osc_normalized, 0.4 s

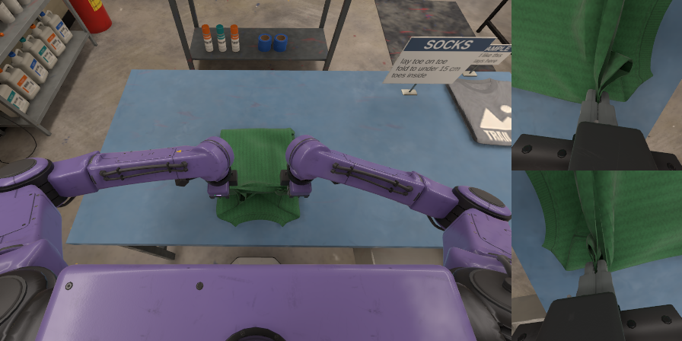R 362 -108 919, 5 0 -100, 100 2 5, 4. L 361 93 917, 5 0 -100, -100 -2 -5, 5. Base. Head 0 63. Camera 113 0 1534, 45 0 -89, 0 -100 0

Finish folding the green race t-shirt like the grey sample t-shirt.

[-0.109, -0.003, -0.165, 0.000, -0.047, -0.001, 1.00, -0.109, -0.002, -0.161, 0.002, -0.048, -0.001, 1.00, 0.000, 0.000, 0.000, 0.000, 0.000]
